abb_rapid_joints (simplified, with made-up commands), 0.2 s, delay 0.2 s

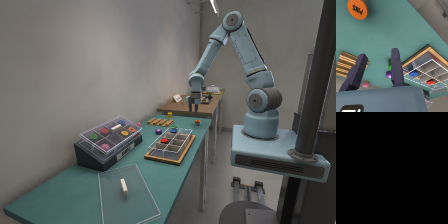R joints 42 24 37 136 -40 32 -37, 396 -65 109, 0 1 -100, -77 64 0, 47. Torso joints 504. Camera 192 870 375, 36 -89 -27, -93 -37 -3
MoveAbsJ [42.1,24.5,37.3,136.0,-40.1,32.2,-36.9], v10, fine, tool0;
g_MoveTo 46.7;
Set_torso [504.4];

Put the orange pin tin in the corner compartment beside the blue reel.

MoveAbsJ [46.6,29.1,30.3,136.5,-46.7,26.3,-39.0], v200, fine, tool0;
